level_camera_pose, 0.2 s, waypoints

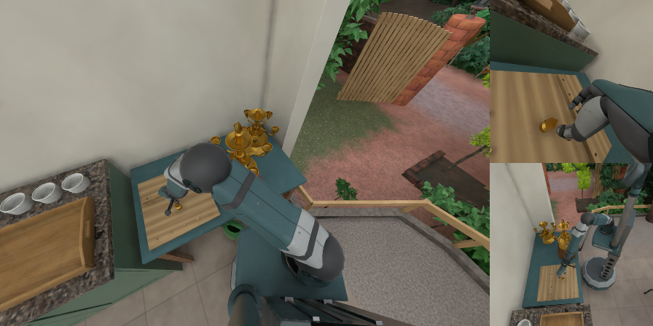R -359 774 301, 0 100 0, -89 0 46, 24, tips 15 20 124, 15 74 126, 7 43 74. Base. Head 3 56. Camera 895, 0 83 56, 100 0 0
R410694325500600500411500546024t500500500i500500500m500500500 B500500500 E500500

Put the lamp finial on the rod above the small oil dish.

R410696325500600500411500546023i500501500
